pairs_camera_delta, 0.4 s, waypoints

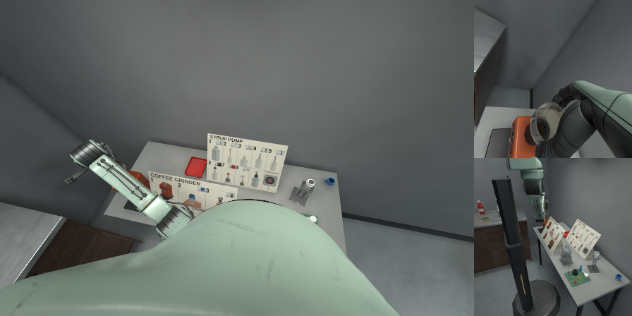R -545 51 757, 1 54 84, -71 -59 38, 84, tips 21 4 149, 31 108 150, 8 107 150, -14 50 70. Base. Head 12 57. Camera 961, 0 -54 -84

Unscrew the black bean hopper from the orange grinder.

position x=+0 y=-1 z=+0 rotation rx=-0.5 ry=-19.4 rz=-29.7 grip=-15 thumb thumb_x=+1 thumb_y=+35 thumb_z=-4 index index_x=-1 index_y=-17 index_z=-1 middle middle_x=+0 middle_y=-18 middle_z=-3 ring ring_x=+0 ring_y=+1 ring_z=-2 | base forward=+0 left=+0 turn_left=+0.0 | head pan=+0.0 tilt=-0.1
